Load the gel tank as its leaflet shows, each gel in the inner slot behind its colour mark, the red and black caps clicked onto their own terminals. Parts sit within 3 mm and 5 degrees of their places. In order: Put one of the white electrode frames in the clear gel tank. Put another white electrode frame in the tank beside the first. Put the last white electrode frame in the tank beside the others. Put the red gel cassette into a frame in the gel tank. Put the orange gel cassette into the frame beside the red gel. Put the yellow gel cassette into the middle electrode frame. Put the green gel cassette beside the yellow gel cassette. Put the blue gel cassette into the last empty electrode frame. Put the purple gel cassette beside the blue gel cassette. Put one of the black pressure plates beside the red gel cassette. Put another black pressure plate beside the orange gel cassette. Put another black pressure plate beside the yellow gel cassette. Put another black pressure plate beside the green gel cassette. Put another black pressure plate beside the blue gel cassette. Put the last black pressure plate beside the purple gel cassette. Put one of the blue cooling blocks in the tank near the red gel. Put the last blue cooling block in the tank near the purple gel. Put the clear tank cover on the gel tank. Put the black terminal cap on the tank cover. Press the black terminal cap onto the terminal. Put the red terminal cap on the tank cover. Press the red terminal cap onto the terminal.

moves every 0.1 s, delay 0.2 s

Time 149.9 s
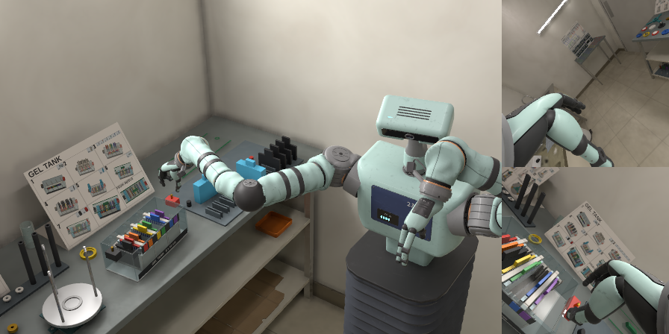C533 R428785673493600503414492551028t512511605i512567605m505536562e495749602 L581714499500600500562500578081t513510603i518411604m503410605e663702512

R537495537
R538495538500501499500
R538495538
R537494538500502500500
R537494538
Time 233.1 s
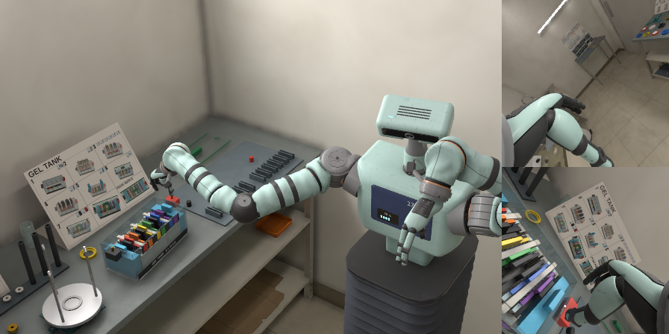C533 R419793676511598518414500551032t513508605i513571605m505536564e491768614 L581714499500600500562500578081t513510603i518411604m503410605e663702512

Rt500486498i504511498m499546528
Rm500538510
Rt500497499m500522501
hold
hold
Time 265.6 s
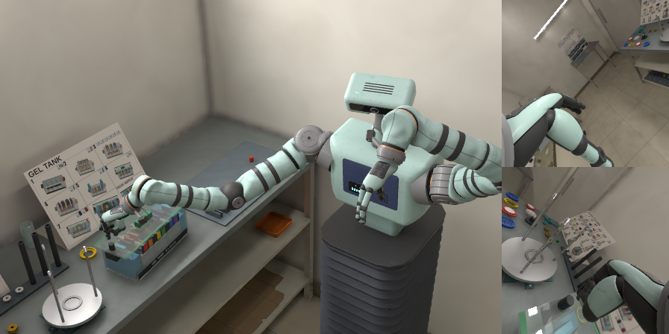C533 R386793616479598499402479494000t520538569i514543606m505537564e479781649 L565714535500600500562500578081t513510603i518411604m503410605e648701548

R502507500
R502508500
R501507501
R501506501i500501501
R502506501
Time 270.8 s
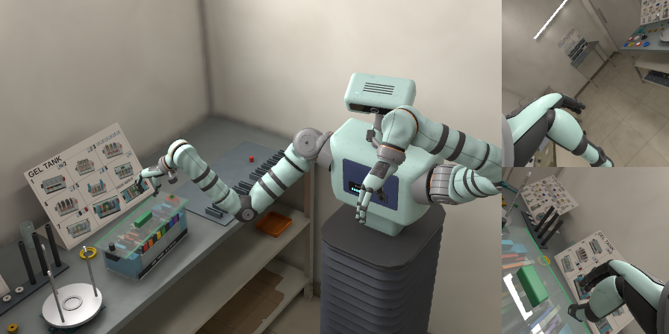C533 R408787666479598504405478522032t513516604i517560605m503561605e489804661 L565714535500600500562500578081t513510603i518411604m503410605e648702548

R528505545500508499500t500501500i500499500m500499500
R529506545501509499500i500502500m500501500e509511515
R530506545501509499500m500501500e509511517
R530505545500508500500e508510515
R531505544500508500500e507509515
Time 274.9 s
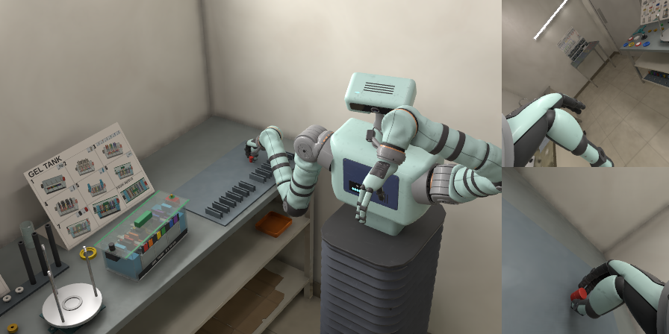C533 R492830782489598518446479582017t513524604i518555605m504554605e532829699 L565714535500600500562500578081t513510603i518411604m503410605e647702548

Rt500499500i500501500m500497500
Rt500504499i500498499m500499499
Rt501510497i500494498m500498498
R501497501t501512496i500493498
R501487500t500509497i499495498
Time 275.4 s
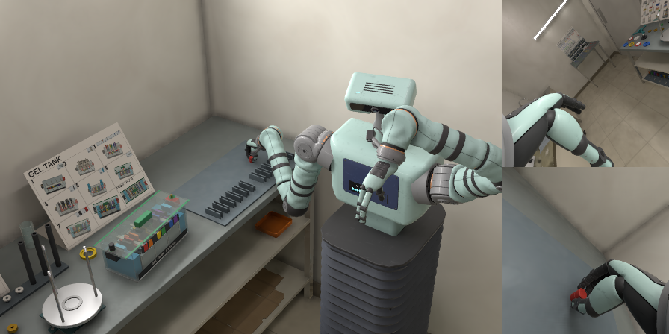C533 R492830782489598518446479582013t513525605i518552605m503550606e532829699 L565714535500600500562500578081t513510603i518411604m503410605e647702548

R500473500i499494498m500497499
R496461497
R491453493
R482456485500497500500
R472464477500493500500t501510497i500493498m501496498
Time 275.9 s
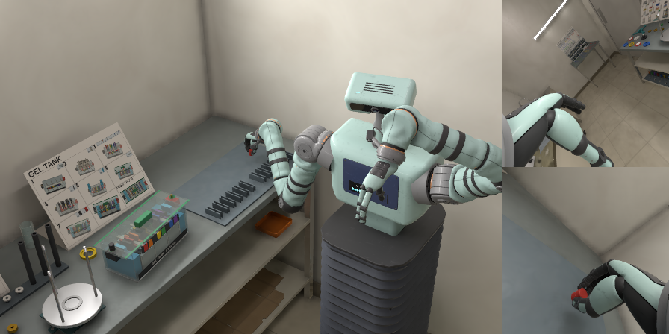C533 R491819782489598518446479582011t513527604i518551605m503550605e527827703 L565714535500600500562500578081t513510603i518411604m503410605e647702548

R465476471499491500500t501512497
R462485468499491500500i500492497m500495498
R461489467500491500500
R460491467500491501500t501512496
R461491466499491501500
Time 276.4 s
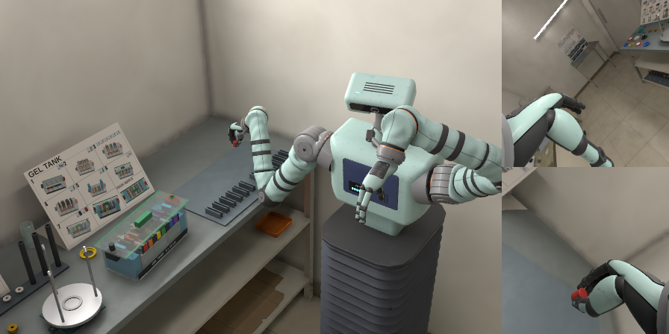C533 R475803768487598516437479574010t513527604i518551605m504550605e509820701 L565714535500600500562500578081t513510603i518411604m503410605e647702548

R463491464499491500500
R465491462500490500500e489496481
R467491460500490501500e492497481
R469491458499491501500e491496479
R471491457499491501500
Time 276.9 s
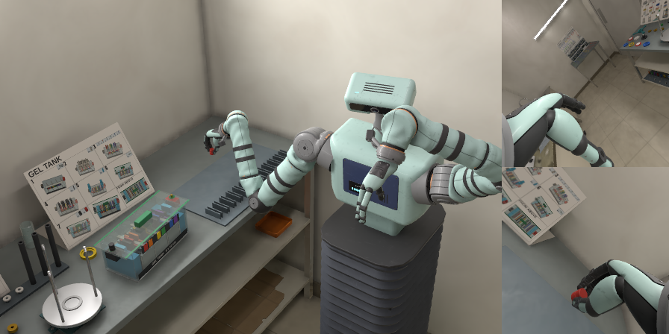C533 R454798746485598514424480562010t513527604i518550605m503549605e501817690 L565714535500600500562500578081t513510603i518411604m503410605e647702548

R473491455500491501500
R476491454500491500500
R478491453499491500500
R479491452499491501500e496495479
R480491452499491501500e497496481
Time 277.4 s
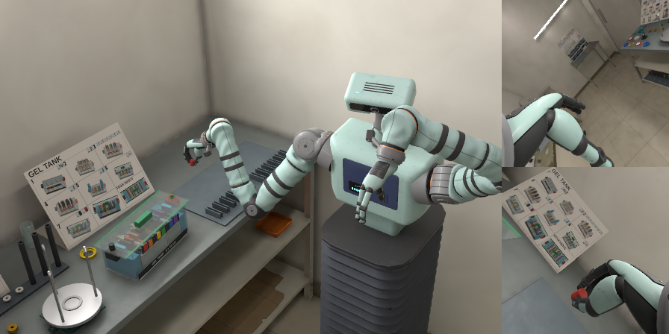C533 R438794721483598511415479549010t513527604i518550605m503549605e497814677 L565714535500600500562500578081t513510603i518411604m503410605e648702548

R481492453499491500500e497494480
R483492456500492500500
R484493460500492501500
R488499470499494501500
R493505480499496500500
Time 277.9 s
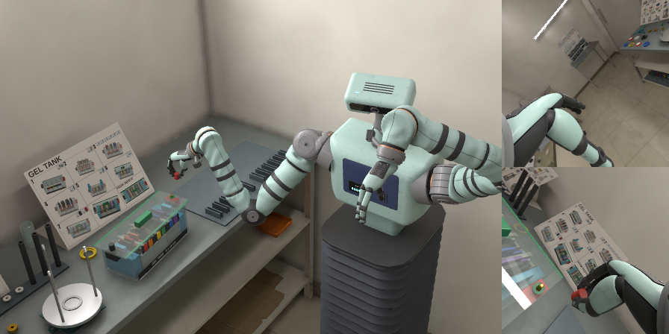C533 R428790696481598508409480535010t513527604i518550605m503549605e495811665 L565713535500600500562500578081t513510603i518411604m503410605e648701548

R497509490
R500510498
R501506501
hold
hold
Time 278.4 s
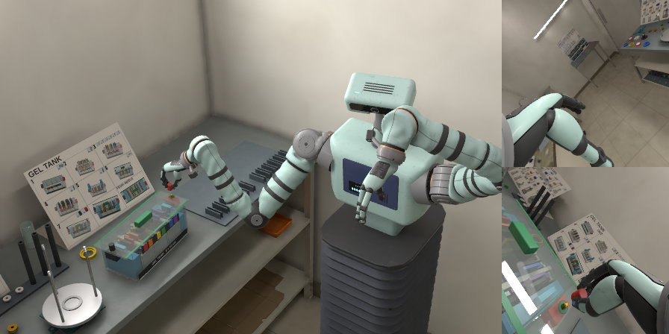C533 R424793683480598506406479528010t513527604i518550605m503549605e497812663 L565714535500600500562500578081t513510603i518411604m503410605e648701548

hold
R501498501
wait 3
R502501501
R502503501
R502503501
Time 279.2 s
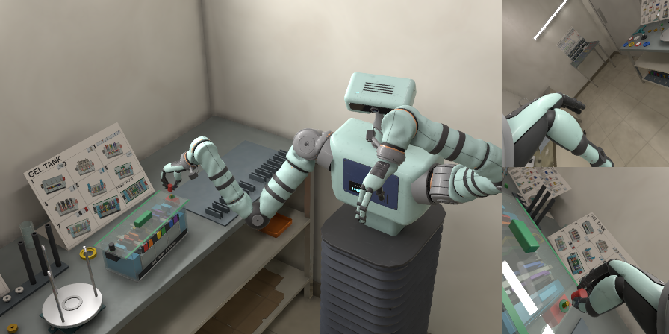C533 R424794683480598506406479528010t513527604i518550605m503549605e498813663 L565714535500600500562500578081t513510603i518411604m503410605e648701548

R501503501
R501504501
R501504500
R501503500
R501503500e503504506
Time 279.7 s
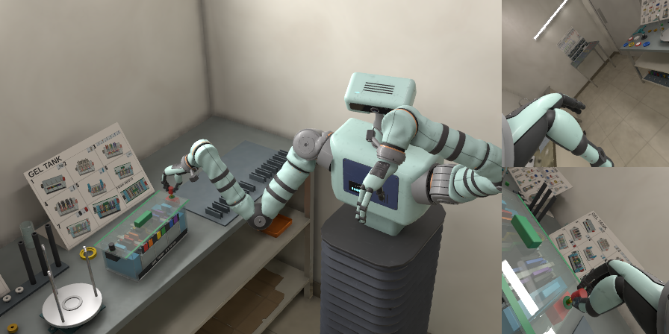C533 R424797684480598506406479528010t513527604i518550605m503549605e499815664 L565714535500600500562500578081t513510603i518411604m503410605e648701548

R501504501
R501504501
R501505501
R500505501
R500503501
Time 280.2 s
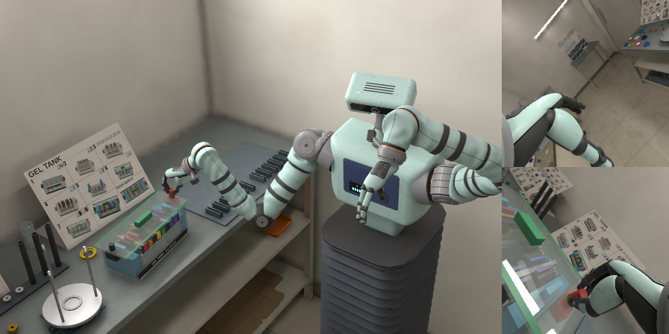C533 R424799683480598506406479528010t513527604i518550605m503549605e501816666 L566714535500600500562500578081t513510603i518411604m503410605e648702548

hold
hold
hold
R500499501
hold
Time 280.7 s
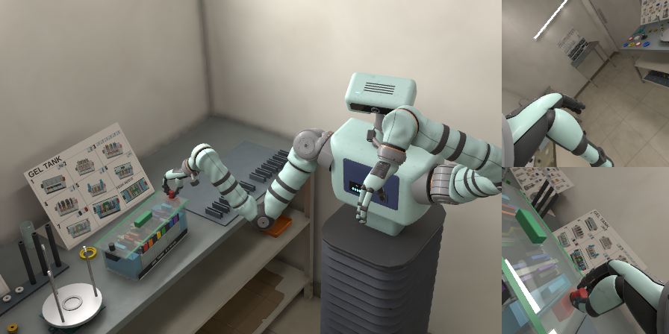C533 R424801683480598506406479528010t513527604i518551605m503549605e502817667 L566714535500600500562500578081t513510603i518411604m503410605e648702548

hold
hold
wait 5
Rt501507498i499496499m501497499
Rt500501500i500499500m500499500
Rt500499500i500501500m500501500
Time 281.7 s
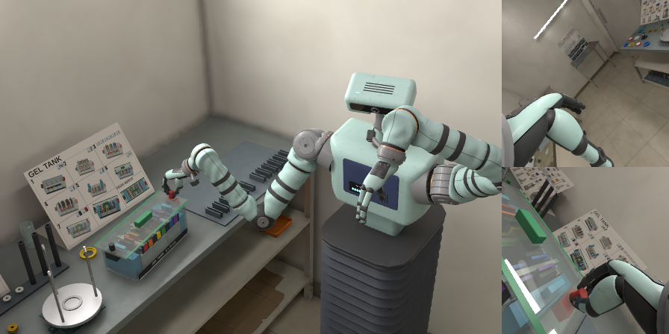C533 R424801683480598506406479528010t513527604i518551605m503549605e502817667 L566714535500600500562500578081t513510603i518411604m503410605e648702548

Rt500499500i500501500m500502500
R501499501t500498500i500502500m500503500
Rt500498500i500503500m500503500
Rt500496500i500505500m500504500
Rt500497500i500503500m500505500
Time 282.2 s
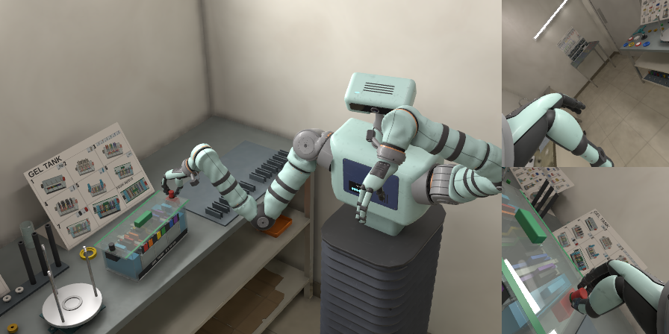C533 R424801683480598506406479528014t513525604i518553605m503552605e502817667 L565714535500600500562500578081t513510603i518411604m503410605e648702548

Ri500502500
Rt500499500m500503500
Rt500499500i499501500
hold
R501494500
R501484501
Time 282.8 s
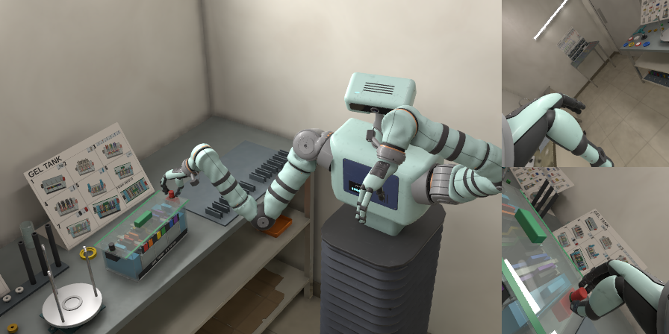C533 R424801683480598506406479528023t513522604i518557605m503558605e502817667 L565714535500600500562500578081t513510603i518411604m503410605e648702548

R501479502
R501481501
R501487501
R502494501
R502497501
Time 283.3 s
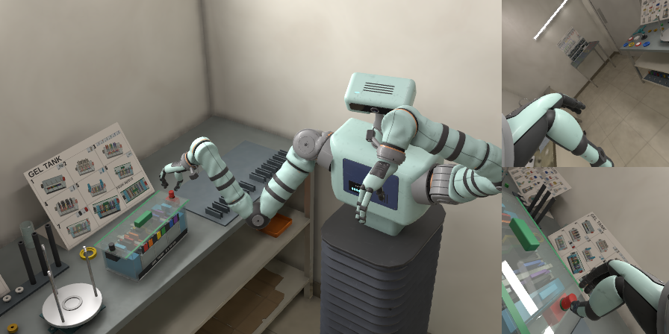C533 R424794684480598506406479528024t513521604i517558605m503558605e497813664 L565714535500600500562500578081t513510603i518411604m503410605e648702548

R501498501
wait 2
Ri500501500
Rt510504501i501509501m500503501
Rt532519495i502527499m500515503
Rt542535482i503547488m500544499
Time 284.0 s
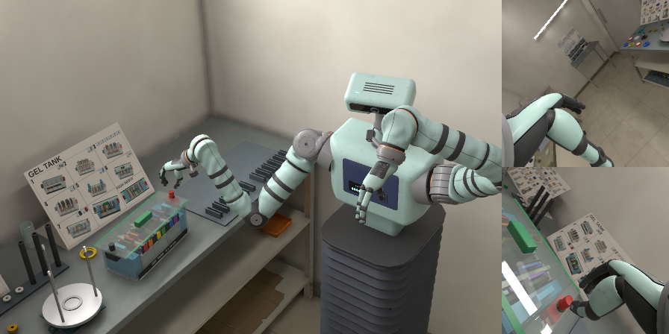C533 R424792684480598506406479528024t513521604i517558605m503558605e497812663 L565714535500600500562500578081t513510603i518411604m503410605e648702548

Rt533548468i504548480m501556489
Rt505551462i503536478m501548483
Rt491537471i502518486m501530481
Rt493518484m500513489
Rt497504496i498495506m500501498
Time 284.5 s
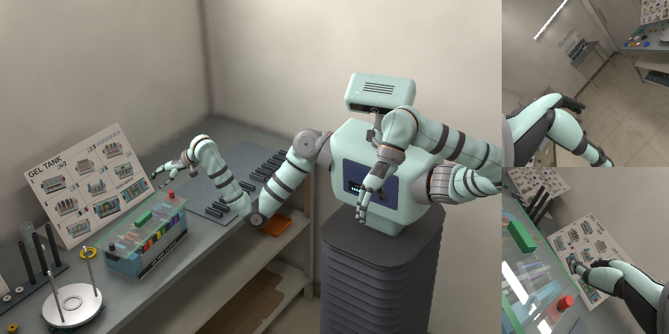C533 R424792684480598506406479528033t559567578i522612589m503613599e497812663 L565714535500600500562500578081t513510603i518411604m503410605e648702548

Rt499489507i492470521m499468516
Rt491477512i491443524m500427506
Rt481466509i495434515m501419476
Rt472463498i499448502m502445459
Rt479473494i501473497
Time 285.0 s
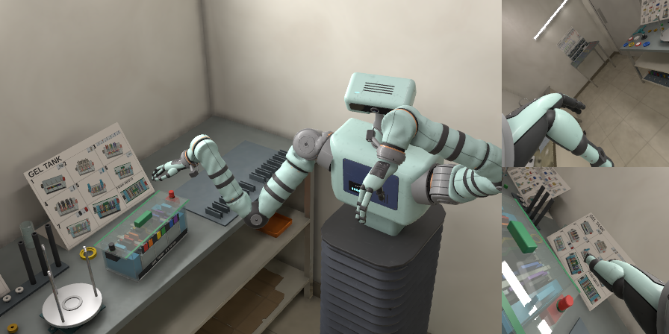C533 R424792684480598506406479528003t547576571i515593603m503592605e497812663 L565714535500600500562500578081t513510603i518411604m503410605e648702548

hold
Rt494495497i501496499m500499495
Rt497498498i500498500
R501503500t498499499i500498499
R501507500t499498499i500498499
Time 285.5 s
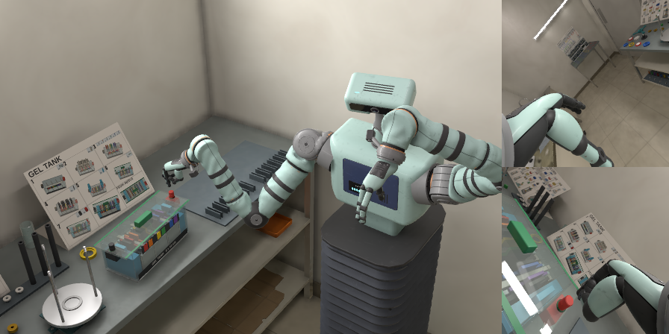C533 R424792684480598506406479528000t520539568i514543605m505537564e497812663 L565714535500600500562500578081t513510603i518411604m503410605e648702548

R501508500t499498500
R501508501i500501501
R501507501t499500500i500501501
R501506500
R501508500
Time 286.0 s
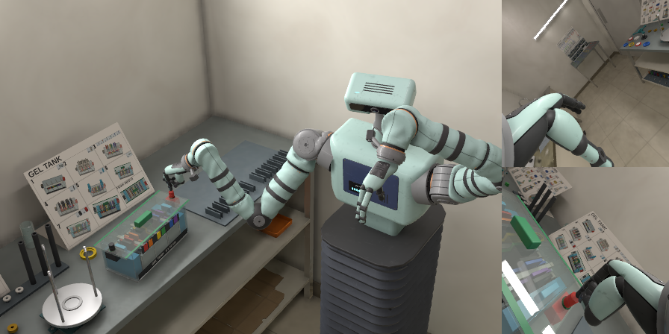C533 R424796684480598506406479528000t518537567i515539604m505537563e499815665 L565714535500600500562500578081t513510603i518411604m503410605e648702548

R501510501i500501500
hold
R499509502
Ri500499500
hold
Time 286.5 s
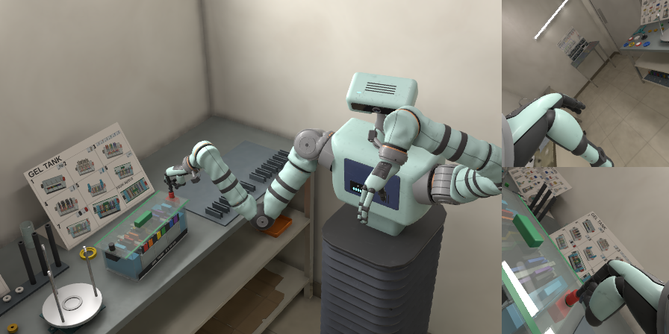C533 R425798683479598506407478528000t517537567i515541605m505537563e501816665 L566714535500600500562500578081t513510603i518411604m503410605e648702548

hold
R498497502
R499483501e487489494
R505467497
R514457492
R524461483
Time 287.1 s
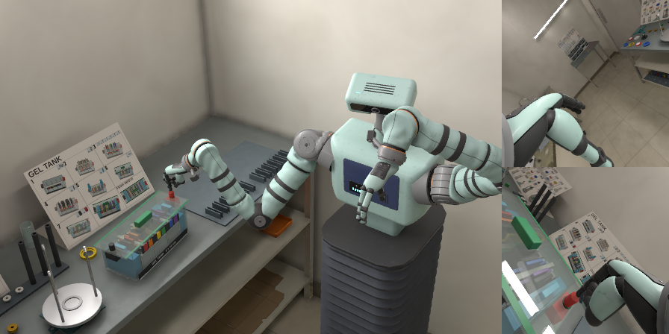C533 R424795683480598506406479528000t517537567i515541605m505537563e498814664 L565714535500600500562500578081t513510603i518411604m503410605e647702548

R530469477
R529477478500500500500
R524483481
R517488486
R512491491
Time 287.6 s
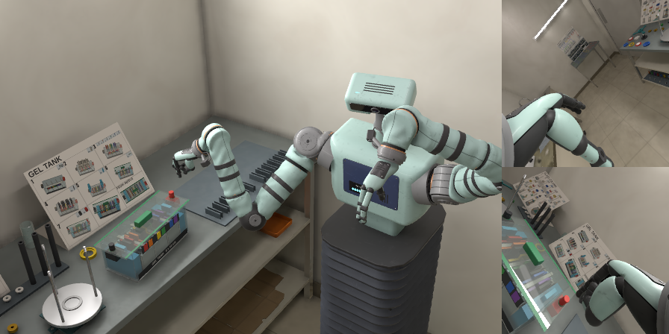C533 R437777675480598506406479528000t517537567i515541605m505537563e495802647 L566714535500600500562500578081t513510603i518411604m503410605e648701548

R507495496
hold
hold
hold
hold
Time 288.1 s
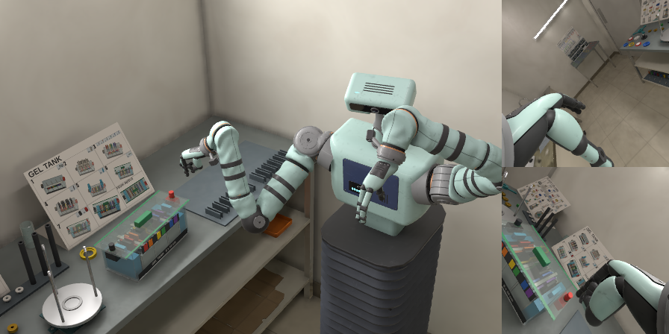C533 R442773670480598506406479528000t517537567i515541605m505537563e496799640 L566714535500600500562500578081t513510603i518411604m503410605e648701548

hold
Rt500500507i499507502m500500503
Rt499493525i499523504m500504519
Rt497472536i501538502m499522536
Rt496457529i502537499m498544538
Rt497460514i504529496m498544524
Rt498474501m501534508
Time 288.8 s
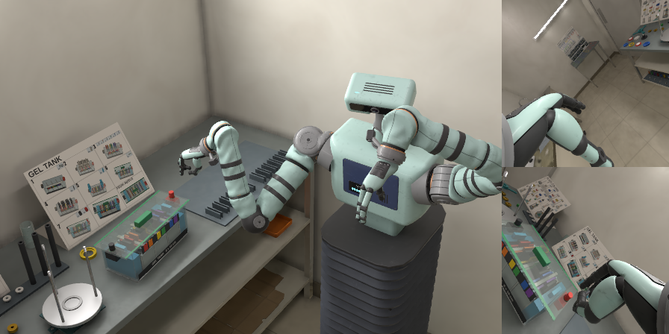C533 R442773670480598506406479528020t515524598i514568608m503546590e496799640 L565714535500600500562500578081t513510603i518411604m503410605e648702548

Rt499489498m501517500
hold
hold
hold
hold
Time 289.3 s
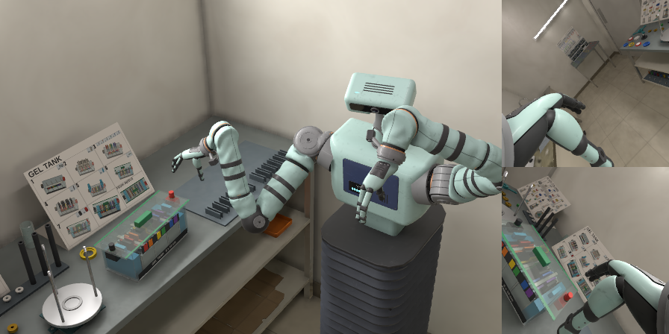C533 R442773670480598506406479528081t513490604i517588605m504589605e496799640 L565714535500600500562500578081t513510603i518411604m503410605e648702548

hold
hold
hold
hold
hold
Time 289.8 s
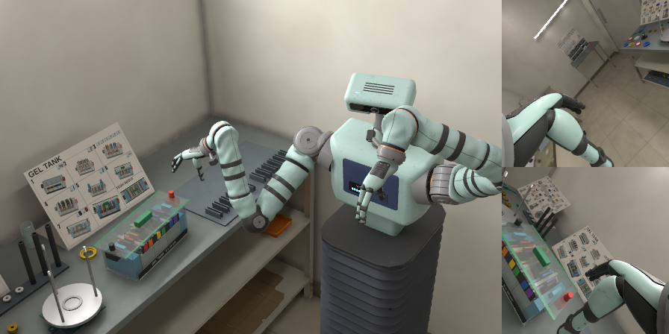C533 R442773670480598506406479528081t513490603i517588604m504589605e496799640 L565714535500600500562500578081t513510603i518411604m503410605e648702548

hold
hold
hold
hold
hold
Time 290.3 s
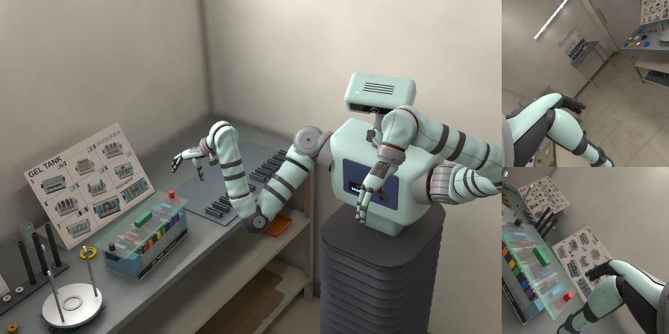C533 R442773670480598506406479528081t513490603i517588604m504589605e496799640 L565714535500600500562500578081t513510603i518411604m503410605e648702548

done
